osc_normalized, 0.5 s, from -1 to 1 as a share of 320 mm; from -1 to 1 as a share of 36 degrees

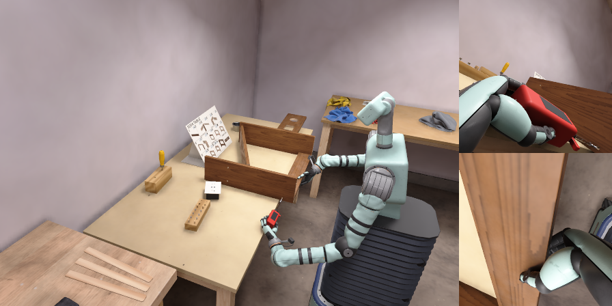R 449 -226 734, 64 77 -1, -1 0 -100, 12, tips 14 27 104, 18 51 105, 7 52 105. L 491 219 745, 9 -100 2, -90 -9 -42, 37, tips 12 -15 104, 17 -64 105, 3 -64 105. Base. Camera 242 1466 1787, 32 -82 -47, -92 -38 4

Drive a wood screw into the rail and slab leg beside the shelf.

[0.000, 0.000, 0.000, 0.000, 0.000, 0.000, 1.00, 0.000, 0.000, 0.000, 0.000, 0.000, 0.000, 0.000, 0.000, 0.000, -0.003, -0.015, -0.002, -0.016, 0.004, 0.000, 0.46, 0.000, 0.000, 0.000, 0.000, 0.000, 0.000, 0.000, 0.000, 0.000, 0.000, 0.000, 0.000]
